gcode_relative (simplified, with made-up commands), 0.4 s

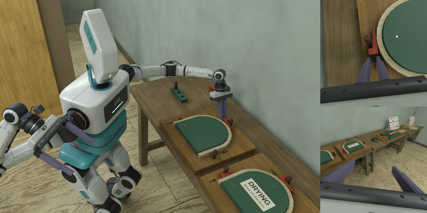R 242 -387 403, 86 11 -50, 8 -99 -8, 128. L 580 467 56, 29 -24 -93, -64 -77 0, 19. Base. Camera 744 -891 1157, -31 72 -62, 91 41 3

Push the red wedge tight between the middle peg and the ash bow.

T2 G91 G1 X2.5 Y-1.9 Z0.1 A0.0 B0.0 C0.0 S12.0
